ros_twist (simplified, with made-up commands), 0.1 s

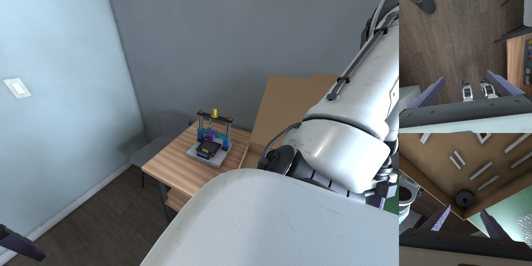R -225 -483 129, -26 27 -93, -74 -67 2, 94. L 479 95 192, 0 0 -100, 0 -100 0, 128. Base. Head -60 34. Camera 114 -77 592, 41 -72 -57, -87 -50 0

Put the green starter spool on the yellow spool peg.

right_twist: {linear: {x: -0.051, y: 0.065, z: -0.120}, angular: {x: 0.10, y: 0.03, z: 0.10}}
right_gripper: {position: 0.094}
left_twist: {linear: {x: 0.000, y: 0.000, z: 0.000}, angular: {x: 0.00, y: 0.00, z: 0.00}}
left_gripper: {position: 0.128}
cmd_vel: {linear: {x: 0.000, y: 0.000}, angular: {z: 0.00}}
head: {pan: 0.00, tilt: 0.00}
